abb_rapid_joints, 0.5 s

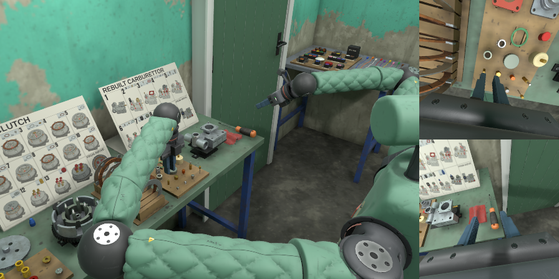R joints 133 74 -116 136 61 -69 -111, 665 -341 1017, 79 -1 -62, -1 -100 0, 48. L joints 99 42 -88 106 -82 95 -116, 748 140 913, 0 -1 -100, 0 -100 1, 16. Torso joints 451. Base. Camera 49 835 1626, 52 -68 -52, -79 -61 2
T_ROB_R: MoveAbsJ [132.7,74.0,-115.5,136.2,61.3,-69.1,-111.2], vmax, fine, tool0;
T_ROB_R: g_MoveTo 47.9;
T_ROB_L: MoveAbsJ [99.2,41.7,-88.0,105.7,-81.5,95.1,-115.5], vmax, fine, tool0;
T_ROB_L: g_MoveTo 16.4;
Set_torso [450.5];
Set_base [0.0,0.0,0.0];

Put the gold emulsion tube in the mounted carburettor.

T_ROB_R: MoveAbsJ [132.5,74.1,-115.6,136.3,61.1,-69.0,-111.1], vmax, fine, tool0;
T_ROB_L: MoveAbsJ [99.3,43.0,-89.2,106.6,-81.7,94.3,-116.1], vmax, fine, tool0;
Set_torso [452.0];
Set_base [0.0,0.1,0.0];
